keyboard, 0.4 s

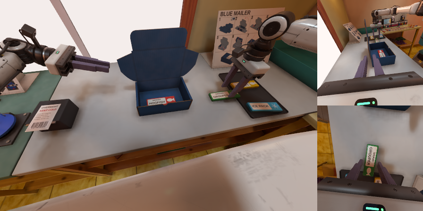R 338 370 364, 0 100 0, -11 0 99, 58. L -216 258 384, 94 31 13, 14 0 -99, 20. Base. Head -14 54. Camera 427, 0 81 59, 100 0 0

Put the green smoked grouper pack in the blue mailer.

R> d3 f33 w1 l3 x3
